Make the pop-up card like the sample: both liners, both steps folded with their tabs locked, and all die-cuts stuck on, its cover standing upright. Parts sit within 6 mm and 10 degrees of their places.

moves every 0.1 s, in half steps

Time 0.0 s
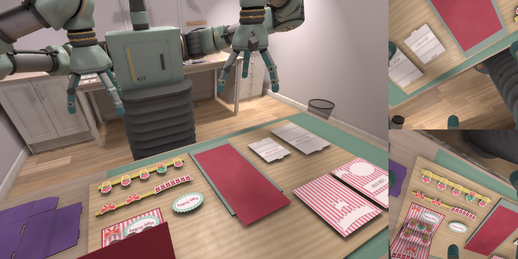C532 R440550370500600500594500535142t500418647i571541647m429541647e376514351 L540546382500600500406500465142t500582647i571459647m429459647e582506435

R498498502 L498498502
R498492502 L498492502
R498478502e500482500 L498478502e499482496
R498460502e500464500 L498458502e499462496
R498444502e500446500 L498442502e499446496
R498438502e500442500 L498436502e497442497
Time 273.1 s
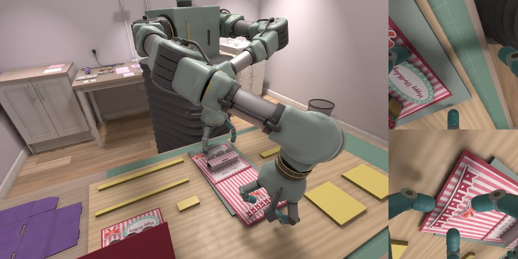C532 R544603325488597523455474586048t500468633i528516633m472516633e495524349 L518606398502600504453498588120t500568647i559466647m441466647e571521432

R497534507
R495528507
R494518510
R491510514
R490502519
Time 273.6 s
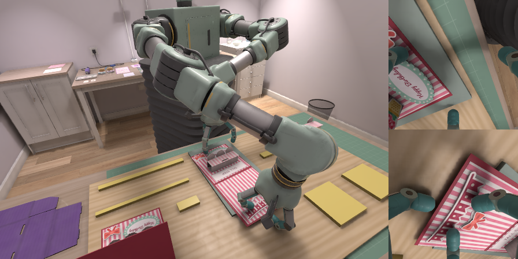C532 R543609326488597523454474585048t500468633i528516633m472516633e495527350 L518606398502600504453498588120t500568647i559466647m441466647e571521432

R490496519 Li501501500
R493488514
R496482509
R496470509502500502500
R496460511505500503500t500502499
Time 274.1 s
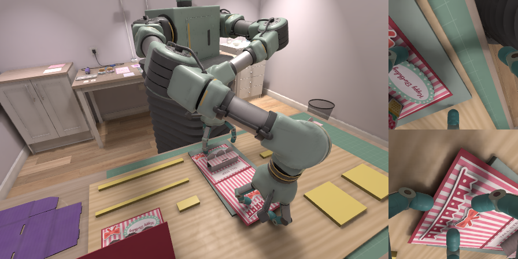C532 R542607328488597523455474585049t500466633i528516633m472516633e491525348 L518606398502600504453498588120t500568647i559466646m441466647e571521432

R495446513508500506500t500503499 Li500500501
R492436518512500508500t500504498
R489428523517500511500
R486424528521500510500t500506499
R482426537517500511500t500506499
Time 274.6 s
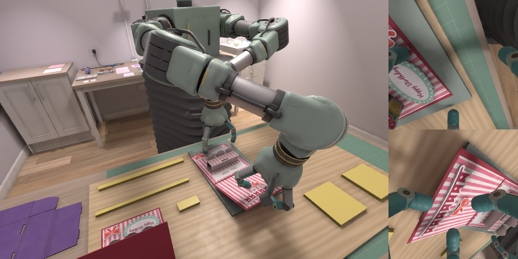C532 R540594330483593531456465583049t500465633i528516633m472516633e492518348 L518606398502600504453498588120t500568647i559467646m441466647e571521432

R477430544512500508500t500506499 Li500499501
R473436551507500505500
R468442559 Li499499501
R466452565
R462462568500500500500 Li498499501
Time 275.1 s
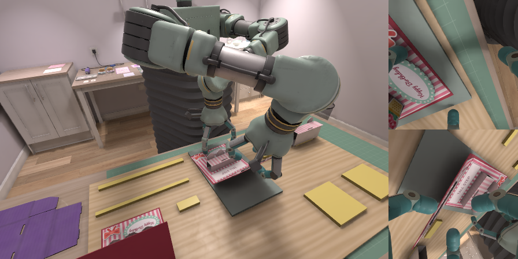C532 R535580341481591536457459581046t500471631i528516633m472516633e482509346 L518606398502600504454498589120t500568647i560466646m441466647e571521432

R467472561495500497500t500498501
R472484556490500494500t500497501 Li498500501
R482492539
R490496521495500497500
Li498500501
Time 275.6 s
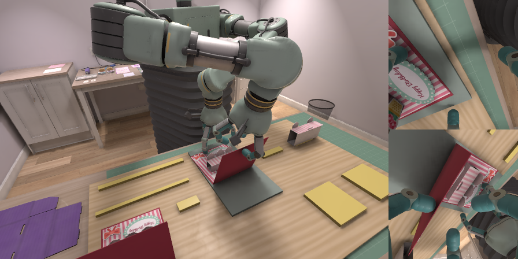C532 R530577351483593531456464582047t500469633i528516633m472516633e471506344 L518606398502600504454498589120t500568647i560466647m441466647e571521432

hold
hold
Li497500501
L503502503t500496500i495502500m504502500
L503482505t500488500i489506500m511506500
L510458508m511506500
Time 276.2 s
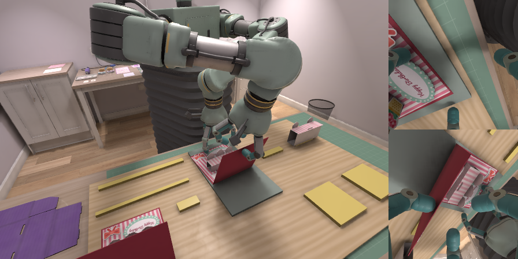C532 R530577351484593532456464582047t500468633i528516633m472516633e471506344 L519605398503600505453497588105t500560647i553469646m448470647e571521432

L531428520t500492500i489506500m511506500
L560410531t500496500i489506500m511506500
L591408539t500497500i489506500m511506500
R499498506 L611416536t500495500i490506500m504503500
R492512518503498503500 L628438520502502502500t500492500i496503500m504503500e589458568
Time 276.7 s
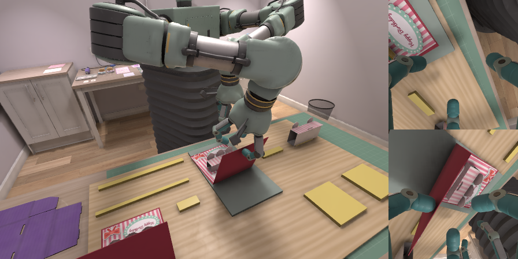C532 R530577351484593531456465583047t500468633i528516633m472516633e471506344 L535587404503600505453497588078t500552647i538478646m461478647e584507439

R483528533505498505500 L636460504503502503500t500491500i496502500m503502500
R473540551505498503500 L643478490503504505500t500500499i498501500m502501500
R465544561498500498500 L639486487503502505500t500495499i490506498m510506498
R458544569486500491500 L596490490503502503500t500496500i499501500m501500500
R457540573472500484500 L547494498
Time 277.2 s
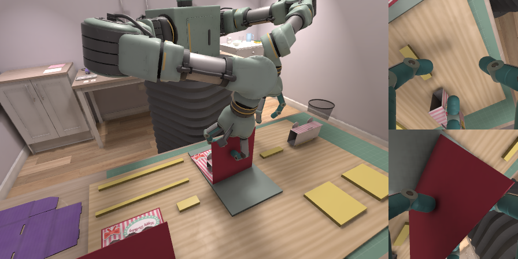C532 R523586362484594529455467583047t500468633i528516633m472516633e466511343 L563583401500600508455493589064t500543646i533481646m467481646e599503453

R461540571460500476500 Lt500497500i504498501
R464540566453500474500 Lt500498500
R473536553458500477500e484514500
R483526541469500480500e494508499
R491514525483500488500
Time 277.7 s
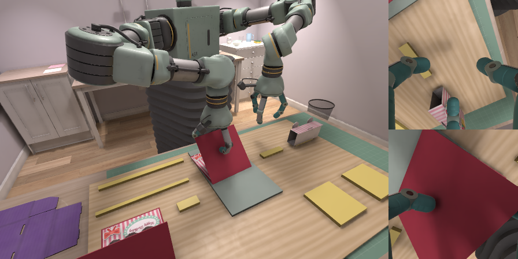C532 R517595373500600499452501588047t500468633i528516633m472516633e458515343 L563583401500600508455493589066t500541646i536480647m464479647e599503453

hold
R499498504498500498500
hold
hold
hold
L501498504 B500500499
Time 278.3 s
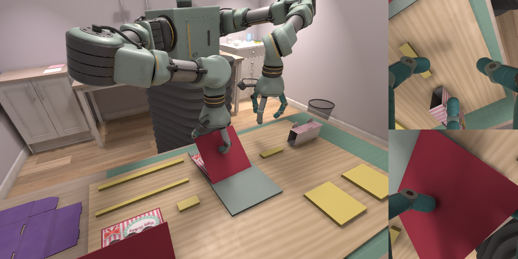C532 R517595374502600497452503588047t500468633i528516633m472516633e458515343 L563583401500600508455493589066t500541646i536480647m464479647e599503453

R503498503500498500500 L503498505 B500501497
R507498503 L504498507500498500500 B500502494
R511498504500496500500 L507498511500496500500 B501502492
R513496505500496500500 L509496512500494500500 B501502490
R515496505500494500500 L511498514500494500500 B501503488
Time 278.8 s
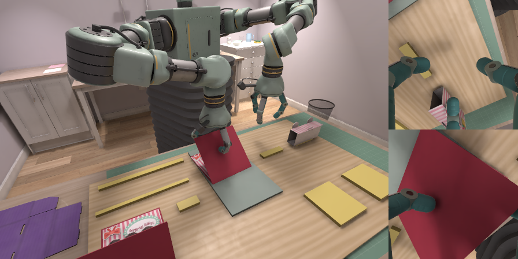C532 R517595374502600497452503588047t500468633i528516633m472516633e457515344 L563583401500600508456493589066t500541646i536480647m464479647e600503452

R517498504500494500500 L511498514500494500500 B501504485
R520496506498492500500 L510498518498492500500 B501504483
R522496505498490500500 L513496520498490500500 B501505482
R524496505500490500500 L515496519500490500500 B501505481
R526498504500490500500 L517496521500490500500 B502506479
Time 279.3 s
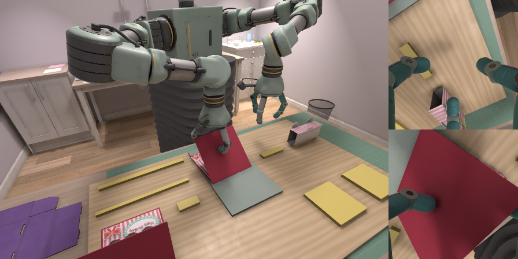C532 R517595374501600497452503588047t500468633i528516633m472516633e456514347 L563583401500600508455493589066t500541646i536480647m464479647e604503450

R528498506500490500500 L517498523500490500500 B502506477
R528498504500490500500 L517498523500490500500 B502506476
R530498505500488500500 L517498523500490500500 B502506476
R528498506500488500500 L518498525500488500500 B502506476
R530498507500488500500 L518498525500488500500 B502506475
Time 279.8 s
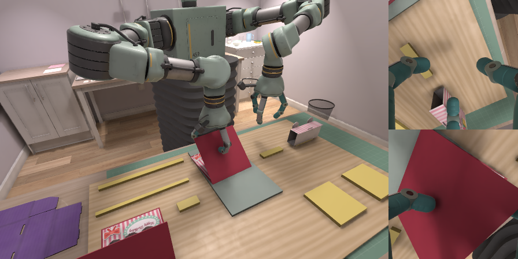C532 R517595373501600497452503588048t500468633i528516633m472516633e454514352 L563583401500600508456493590066t500541646i536480647m464479647e608502446

R530496507500488500500 L520498524500488500500 B501506475
R532496505500488500500 L520498524500488500500 B501507475
R530496505500488500500 L520498524500488500500 B502507476
R530496505498488500500 L518496525500488500500 B502506476
R530498505500490500500 L517498523500490500500 B502506477
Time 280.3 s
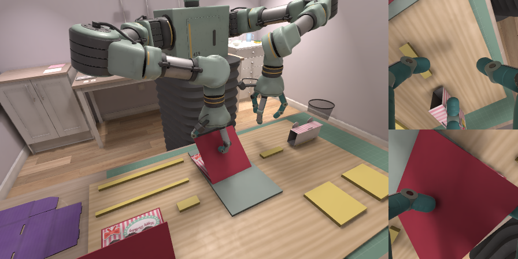C532 R517595374501600497452503588048t500468633i528516633m472516633e452514357 L563583401500600508456493589066t500541646i536480647m464479647e612502442

R528498504500490500500 L517498521500490500500 B502505479
R526498504500490498500 L515498521500490500500 B502505480
R524498505500490498500 L515498519500490500500 B501505481
R520498506500492500500 L512498518500492500500 B501505482
R518496506500494500500 L512496518500492500500 B501504485
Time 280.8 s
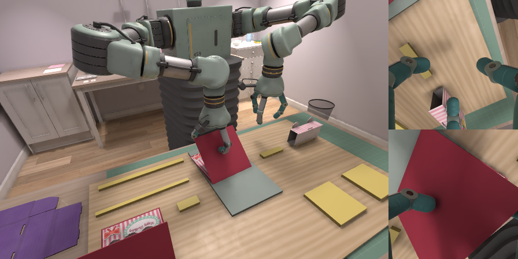C532 R517595374502600497452503588048t500468633i528516633m472516633e451514360 L563583401500600508455493589066t500541646i536480647m464479647e615503438

R517496504500494500500 L512496516500494500500 B501503487
R515498503500494500500 L509498512500494500500 B501503489
R511498504 L507498511 B501502490
R509498504498496500500 L506498507500496500500 B500502493
L504498507 B500501496
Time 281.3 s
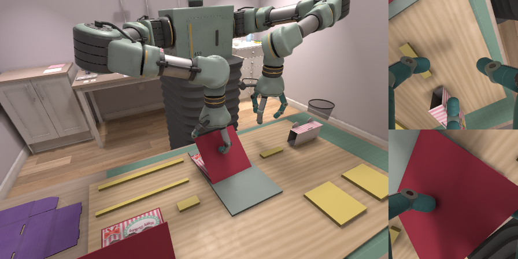C532 R517595374501600497452503588048t500468633i528516633m472516633e451514362 L563583401500600508455493589066t500541646i536480647m464479647e617503436

hold
R500498502500500500500
hold
R500498502
hold
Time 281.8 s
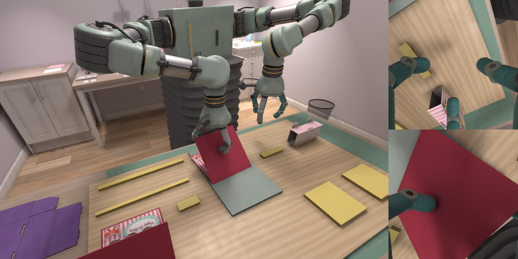C532 R517595374501600497452503587048t500468633i528516633m472516633e451514363 L563583401500600508455493589066t500541646i536480647m464479647e617503436

hold
L520496499
L544494496500502502500
L578492492
R500498502 L604492489501502504500
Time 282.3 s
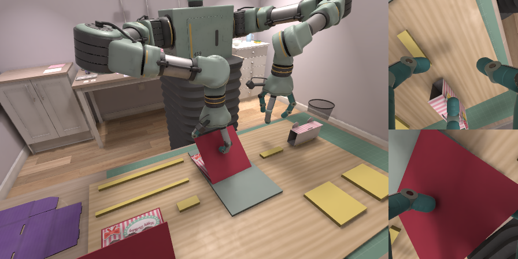C532 R517595374501600497452503587048t500468633i528516633m472516633e451514363 L572582400499600508456492589066t500541646i536480647m464479647e621502440

L624490486503502505500
L632488484503504505500
L629488483503504503500
L618492485501504504500
L584508489
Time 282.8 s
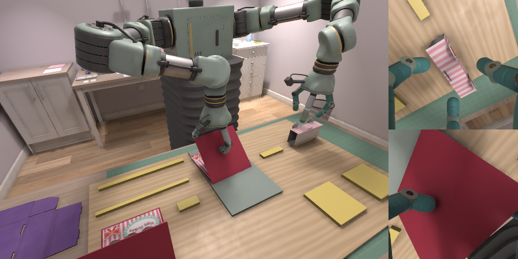C532 R518595374501600497452503587048t500468633i528516633m472516633e451514363 L599581396495599511458488590066t500541646i536480647m464479647e630501450

L550522495
L520522499
hold
hold
hold
hold
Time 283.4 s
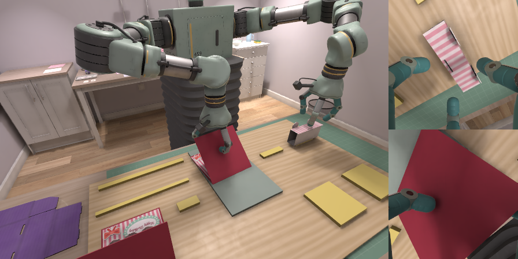C532 R517595374501600497452503587048t500468633i528516633m472516633e451514363 L604584395495599511459488590066t500541646i536480647m464479647e631503452

hold
L496496501
hold
hold
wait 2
L500518500
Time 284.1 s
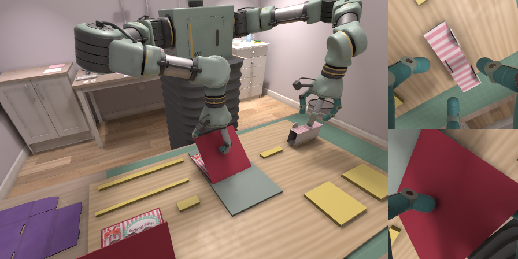C532 R518595374501600497452503587048t500468633i528516633m472516633e451514363 L603584395495599511459488590066t500541646i536480647m464479647e631503451

L502538500502498500500
L502554500
L500554502
L498548502
L497538505
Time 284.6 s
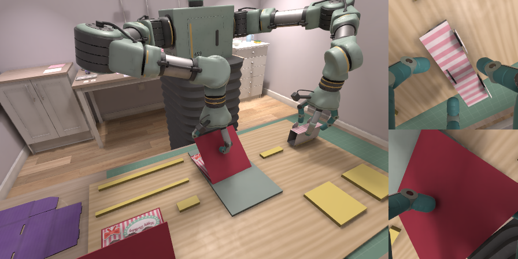C532 R518595374501600497452503587048t500468633i528516633m472516633e451514363 L604594394495599512458487590066t500541646i536480647m464479647e630510449

L495528507
L495518507
L495512507
hold
L499500504
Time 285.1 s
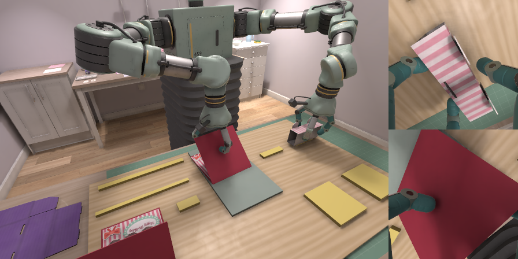C532 R518595374501600497452503587048t500468633i528516633m472516633e451514363 L603599395495599512458487590066t500541646i536480647m464479647e630513449

hold
hold
Lt500492500i493504500m507504500
Lt500488500i489506500m510506500
Lt500488500i489506500m510506500
Lt500490500i490505500m510506500
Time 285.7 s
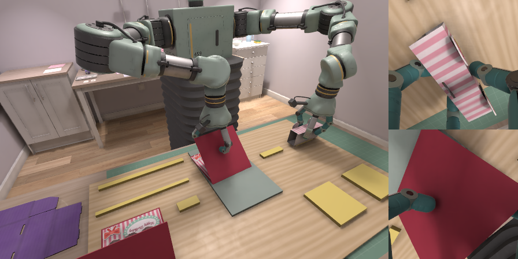C532 R518595374501600497452503587048t500468633i528516633m472516633e451514363 L603599396495599512458487590044t500530647i525485647m474485647e630513449

L498498502t500498499i497501499m503502499
Lt500494497i493504496m507504496
Lt500488494i487509492m513508492
Lt500487494
Lt500483494i489509495m511509495
